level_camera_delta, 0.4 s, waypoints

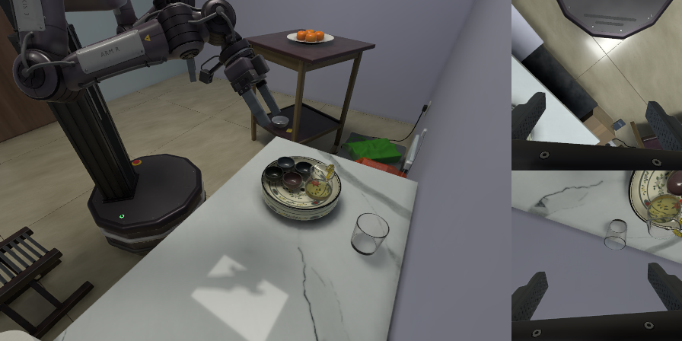R 29 245 484, 51 78 -37, 25 27 93, 110. L -223 276 870, 0 100 0, -21 0 98, 110. Camera 609, 0 64 77, 100 1 0

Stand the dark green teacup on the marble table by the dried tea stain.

R506511615538509518500 L500507500500500500500
